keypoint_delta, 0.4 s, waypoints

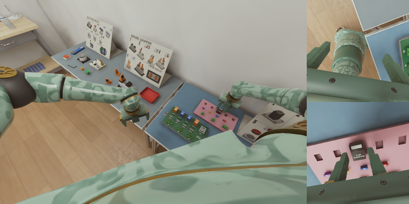R 466 650 384, 0 100 0, 77 0 -64, 40. L -91 543 246, 0 100 0, 95 0 30, 110. Base. Camera 700, 0 83 56, 100 0 0

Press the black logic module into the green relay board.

R499503500502501500501500500 L500500500
